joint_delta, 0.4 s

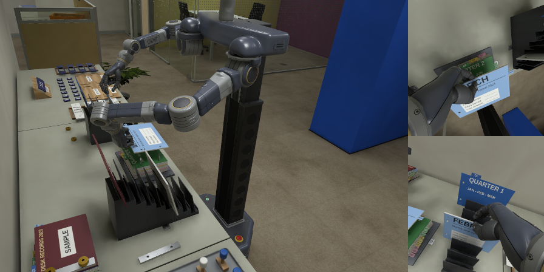R joints 96 91 -100 113 94 -38 24, 429 -320 245, 3 38 -93, 100 -6 0, 13, tips 19 57 117, 23 83 128, 4 87 125, -10 38 59, -21 38 54. L joints 14 73 -91 51 113 -90 52, 439 -4 168, -87 -40 -28, -34 7 94, 0, tips 22 -67 108, 22 -78 126, 3 -75 128, -10 -37 58, -21 -37 55. Torso joints 631. Base. Camera 742 1070 795, -45 -74 -49, -87 48 6

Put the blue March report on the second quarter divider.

R500500500500500500500499t500500500i500500500m500500500r500500500l501500500 L500495498500489512488500t501486487i500515498m500511497r500500500l501500500 B500500500
